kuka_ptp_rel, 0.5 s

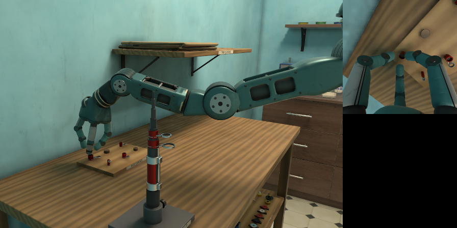R joints -19 63 42 -12 -53 -167, 756 200 55, 24 3 -97, -96 -13 -24, 25, tips 0 -21 153, 18 10 152, -18 10 152. Torso joints 513. Base. Camera 144 834 378, 45 -86 -25, -88 -47 2

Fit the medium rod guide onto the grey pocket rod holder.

PTP_REL {A1 -0.12, A2 -1.45, A3 -1.87, A4 -0.70, A5 3.22, A6 1.06}
